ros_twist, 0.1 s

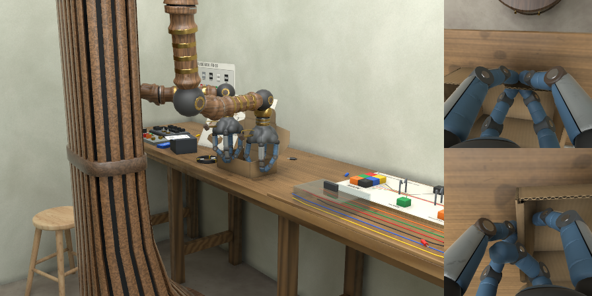R 521 -67 38, 0 -1 -100, 67 74 -1, 0, tips 0 -10 178, 36 8 181, 0 -26 113, -14 1 180. L 445 70 56, -5 -18 -98, -75 65 -8, 4, tips 0 15 178, 13 2 176, 0 -8 177, -9 2 178. Base. Camera -645 -1663 594, 51 83 -23, 85 -52 -1

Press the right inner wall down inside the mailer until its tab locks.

right_twist: {linear: {x: -0.009, y: 0.005, z: -0.028}, angular: {x: -0.16, y: 0.02, z: 0.06}}
right_gripper: {position: 0.000}
right_thumb: {thumb_x: 0.000, thumb_y: 0.000, thumb_z: 0.000}
right_index: {index_x: 0.000, index_y: 0.000, index_z: 0.000}
right_middle: {middle_x: 0.000, middle_y: 0.000, middle_z: 0.000}
right_ring: {ring_x: 0.000, ring_y: 0.000, ring_z: 0.000}
left_twist: {linear: {x: 0.000, y: 0.000, z: 0.000}, angular: {x: 0.00, y: 0.00, z: 0.00}}
left_gripper: {position: 0.000}
left_thumb: {thumb_x: 0.000, thumb_y: 0.000, thumb_z: 0.000}
left_index: {index_x: 0.000, index_y: 0.000, index_z: 0.000}
left_middle: {middle_x: 0.000, middle_y: 0.000, middle_z: 0.000}
left_ring: {ring_x: 0.000, ring_y: 0.000, ring_z: 0.000}
cmd_vel: {linear: {x: 0.000, y: 0.000}, angular: {z: 0.00}}
